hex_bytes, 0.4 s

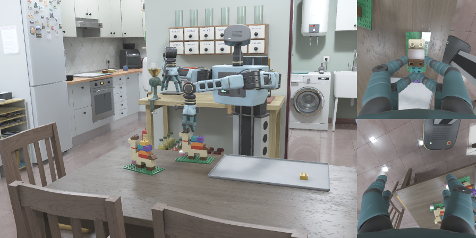R -48 275 2187, 0 100 0, 74 0 -67, 112, tips 19 -66 131, 19 66 131, -19 66 131, -19 -66 131. L 48 444 1821, -3 100 -1, 32 2 95, 24, tips 18 19 130, 19 -21 131, -19 -5 126, -19 5 126. Camera 609, 0 21 98, 100 2 0

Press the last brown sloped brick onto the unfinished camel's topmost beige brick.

8008008008008008000008008008008008008008008008008008008008037F87B07F88047FDEA6800800800800800800800800800800800800
